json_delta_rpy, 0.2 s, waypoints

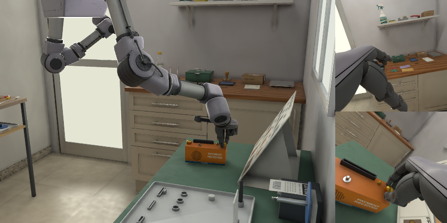R 416 -385 88, 20 12 -97, 83 50 23, 13, tips 15 33 124, 22 61 125, 5 60 125, -12 43 56, -28 40 51. L 438 332 452, 62 -12 -77, -64 -66 -41, 96, tips 15 13 123, 26 -106 124, 5 -107 125, -16 -106 122, -40 -102 103. Base. Camera -487 -1280 550, 56 79 -26, 81 -58 -1

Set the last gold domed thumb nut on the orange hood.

{"right": {"position": {"x": 1.2, "y": 1.6, "z": -2.0}, "rotation": {"roll": -5.4, "pitch": 9.4, "yaw": -0.4}, "grip": 0.00, "thumb": {"thumb_x": 0.6, "thumb_y": 13.1, "thumb_z": -4.4}, "index": {"index_x": -1.0, "index_y": -7.5, "index_z": -2.0}, "middle": {"middle_x": 0.0, "middle_y": -5.9, "middle_z": -1.9}, "ring": {"ring_x": 0.2, "ring_y": -0.9, "ring_z": -0.1}, "little": {"little_x": 0.4, "little_y": -0.8, "little_z": -0.1}}, "left": {"position": {"x": 0.1, "y": 0.2, "z": -0.6}, "rotation": {"roll": 0.5, "pitch": 0.2, "yaw": -0.3}, "thumb": {"thumb_x": -0.7, "thumb_y": 0.0, "thumb_z": 0.2}, "index": {"index_x": 0.0, "index_y": 0.7, "index_z": -0.1}}, "base": {"forward": -0.2, "left": -0.2, "turn_left": 0.0}}
